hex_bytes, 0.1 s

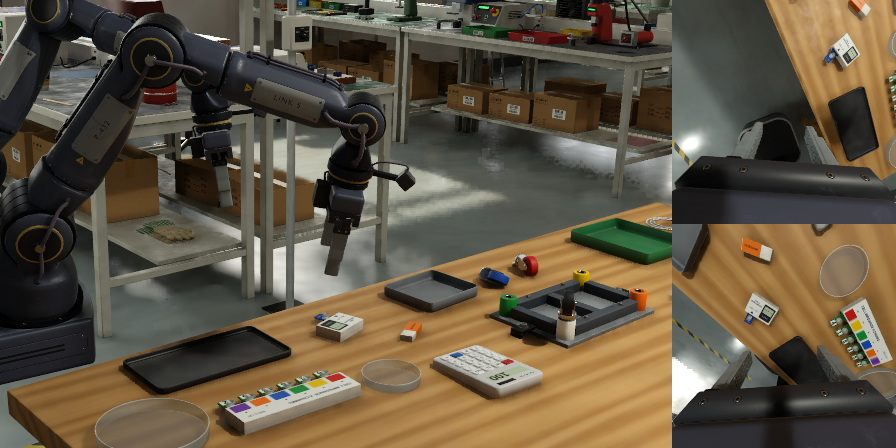R 1 493 1453, -19 97 11, 7 13 -99, 93. L -188 470 1680, 15 98 -10, 16 -12 -98, 60. Camera 661, 1 29 96, 100 -2 0

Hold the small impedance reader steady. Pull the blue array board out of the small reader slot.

87578F89785374399C30C8E78938ED79E87F9639B9
